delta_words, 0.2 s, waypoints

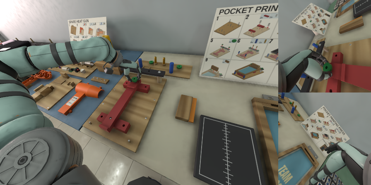R 461 167 90, 0 100 0, 26 0 96, 81, tips 13 -10 103, 18 89 104, 3 90 105. L -75 323 398, -1 100 -1, -92 -1 -39, 22, tips 12 -23 104, 20 -58 105, 5 -56 105. Base. Head 36 35. Camera 1252, -11 72 68, 99 15 0

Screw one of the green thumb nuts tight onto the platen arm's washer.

R right 0 tipaway 0t500500500i500500500m500500500 L right 1 down 1 near 1 cw 18 tipright 1 close 15t502488497i499508499m500507498 B500500500
